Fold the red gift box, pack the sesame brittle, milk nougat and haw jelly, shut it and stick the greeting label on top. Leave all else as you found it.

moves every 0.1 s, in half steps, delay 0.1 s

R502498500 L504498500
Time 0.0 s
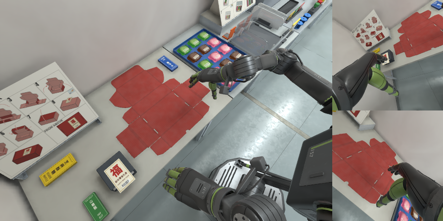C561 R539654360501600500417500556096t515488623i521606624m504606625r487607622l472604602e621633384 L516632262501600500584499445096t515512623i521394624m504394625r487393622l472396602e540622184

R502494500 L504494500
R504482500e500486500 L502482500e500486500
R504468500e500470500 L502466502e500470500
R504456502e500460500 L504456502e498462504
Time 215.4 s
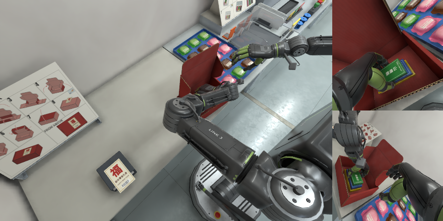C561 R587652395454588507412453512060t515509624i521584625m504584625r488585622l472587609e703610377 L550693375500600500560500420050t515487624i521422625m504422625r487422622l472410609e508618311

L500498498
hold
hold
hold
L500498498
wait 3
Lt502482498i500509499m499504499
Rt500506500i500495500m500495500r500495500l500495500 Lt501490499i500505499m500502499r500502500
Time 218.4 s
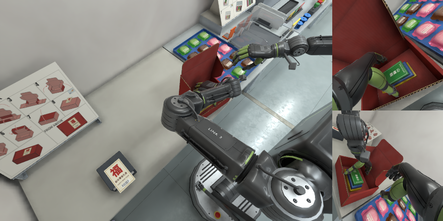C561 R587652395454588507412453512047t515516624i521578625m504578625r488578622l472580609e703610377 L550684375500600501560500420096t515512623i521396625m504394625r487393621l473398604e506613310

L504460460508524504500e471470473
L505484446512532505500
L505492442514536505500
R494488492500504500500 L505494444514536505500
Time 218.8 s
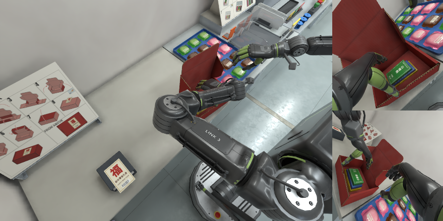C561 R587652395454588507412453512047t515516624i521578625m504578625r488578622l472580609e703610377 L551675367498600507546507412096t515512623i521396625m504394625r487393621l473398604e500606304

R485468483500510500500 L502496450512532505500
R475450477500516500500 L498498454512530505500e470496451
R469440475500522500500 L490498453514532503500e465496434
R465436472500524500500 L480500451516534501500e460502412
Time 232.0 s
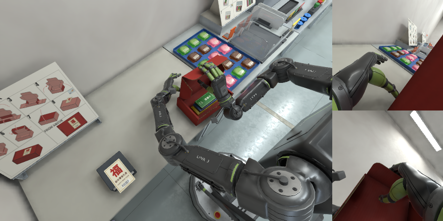C561 R537648377434509575493400506073t515503624i521591625m504591625r488591621l473596607e630646383 L520692399577550539532522408096t515514621i521396625m504394625r487393621l472396602e506645292

R506504494
R519516481
R529520469
R534510466l499499500e521528485
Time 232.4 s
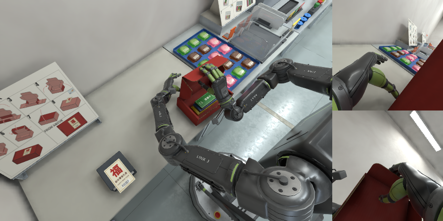C561 R539649375434509575493400506073t515503624i521591625m504591625r488591621l473591608e631647382 L520692399577550539532522408096t515515621i521396625m504394625r487393621l472396602e506645292

R532494465496500498500e527526487
R530480467490500492500l499501500e520512495
R519470473483500485500l499501500
R509464484475502481500l499504499
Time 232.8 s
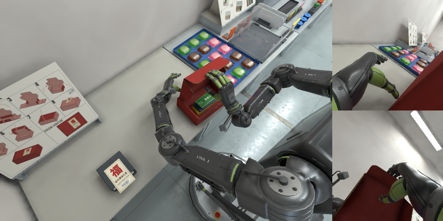C561 R545649367435514574490401510073t515503624i521591625m504591625r488591621l473588610e635652380 L520692399577550539532522408096t515515621i521396625m504394625r487393621l472396602e506645292

R500462492473502479500l500503499
R496462496473500477500
R496462496473500477500
R498460496473500477500e476498495
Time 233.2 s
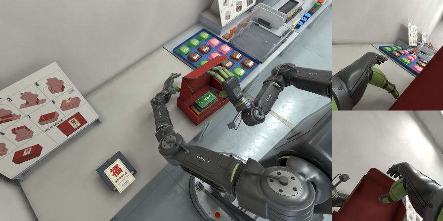C561 R546643365440539570474408529073t515503624i521591625m504591625r488591621l472592608e634651380 L520692399577550539532522408096t515515621i521396625m504394625r487393621l472396602e506645292

R496464498473500477500e474502491
R494466502473500477500
R492470508473502477500
R489474516473502477500
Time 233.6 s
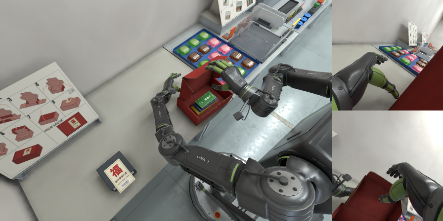C561 R545636365449563559459422547073t515503624i521591625m504591625r488591621l472592608e628650379 L520692399577550539532522408096t515515621i521396625m504394625r487393621l472396602e506644292

R485478521473502479500
R483484529473502479500e470472507
R480490535473502477500e475464515
R478490539473502477500e475468511
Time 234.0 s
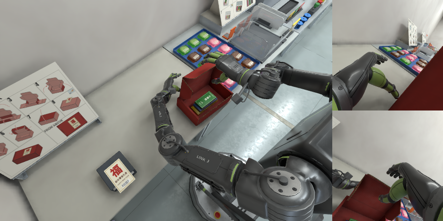C561 R542633370462582544448442563073t515503624i521591625m504591625r488591621l472592608e620646379 L520692399578550539532522408096t515515621i521396625m504394625r487393621l472396602e506645292

R478492541473502477500e476468507
R478492541473502477500e479458513
R476492541473504479500e481448519
R476492543473504479500e481444519
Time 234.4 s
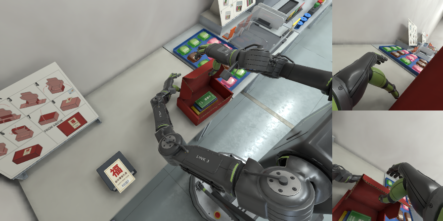C561 R537632378479594526441467573073t515503624i521591625m504591625r488591621l472592608e615638382 L520692399577550539532522408096t515515620i521396625m504394625r487393621l472396602e506644292

R482492533479502483500e485454513
R493494516488500491500
hold
hold
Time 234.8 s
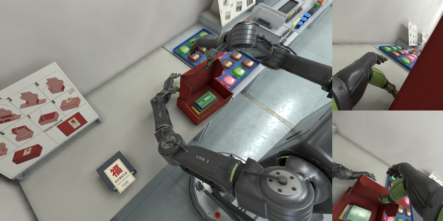C561 R533631384492599511439487578073t515503624i521591625m504591625r488591621l472592608e612628385 L520692399577550539532522408096t515515620i521396625m504394625r487393621l472396602e506645292

R510518490502502502500e514504507
R517536481e525508511
R525536471502500502500e524516505
R532528463
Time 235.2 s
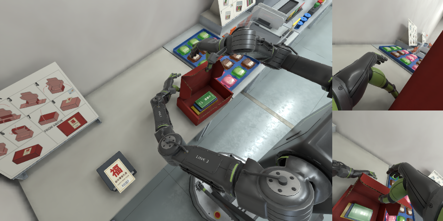C561 R535635383491599511440486578073t515503624i521591625m504591625r488591621l472592608e614629386 L520692399578550539532522408096t515515620i521396625m504394625r487393621l472396602e506645292

R532528461500500500500
R530532463498500498500
R526536467498500496500
R523540471496500496500
